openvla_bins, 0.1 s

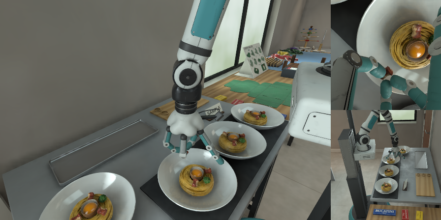R 59 129 544, 2 88 47, -72 34 -60, 13, tips 0 -14 132, 106 -34 136, 8 12 132, -8 12 133, -107 -35 134. Base. Camera 456, -3 -89 -46

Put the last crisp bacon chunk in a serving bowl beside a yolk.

129 133 124 127 127 127 19 128 128 128 128 128 128 128 128 128 128 128 128 128 128 128 128 128 128
